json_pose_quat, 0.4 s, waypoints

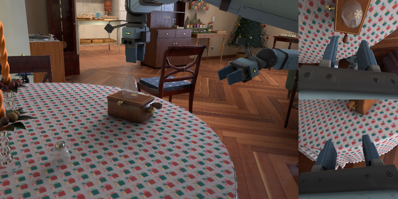R 568 156 925, 27 89 -38, 96 -29 1, 52. L 731 446 983, 0 0 -100, 47 -89 0, 39. Camera -40 901 1142, 78 -53 -33, -55 -84 4
{"right": {"position": [0.568, 0.156, 0.925], "rotation": [0.330, -0.666, -0.497, -0.448], "gripper": 0.052}, "left": {"position": [0.731, 0.446, 0.983], "rotation": [0.000, -0.971, -0.240, -0.001], "gripper": 0.039}}

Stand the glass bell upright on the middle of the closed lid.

{"right": {"position": [0.567, 0.157, 0.925], "rotation": [0.331, -0.667, -0.497, -0.446]}, "left": {"position": [0.677, 0.432, 1.019], "rotation": [-0.001, -0.971, -0.240, 0.003]}}
